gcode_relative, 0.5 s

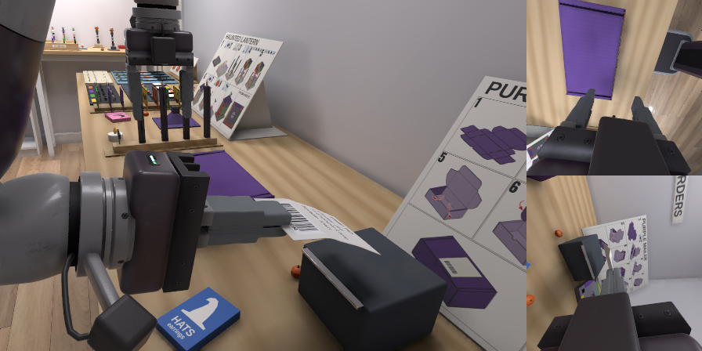R 502 -253 158, 98 0 -18, 18 -1 98, 0. L 484 98 170, 0 -2 -100, -100 4 0, 68. Base. Camera 365 -487 318, 43 81 -40, 89 -45 6

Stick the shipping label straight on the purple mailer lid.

T1 G91 G1 X1.6 Y95.7 Z-5.1 A0.0 B0.0 C0.0 S0.0
T2 G91 G1 X96.6 Y18.5 Z-23.0 A-25.2 B-5.3 C2.1 S29.9
